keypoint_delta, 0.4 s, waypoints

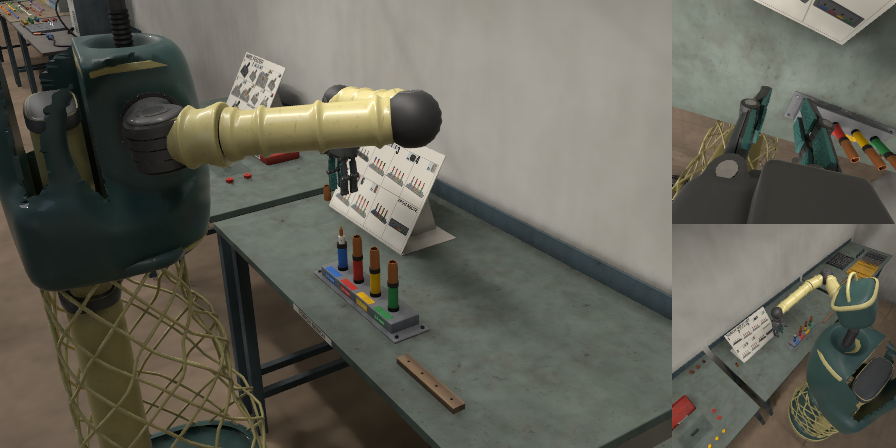R -20 745 1822, 0 100 -1, 56 -1 -83, 42. Base. Camera 957, -2 43 90, 100 5 0

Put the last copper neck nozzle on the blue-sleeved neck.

R471502652503499504500500502 B500500500
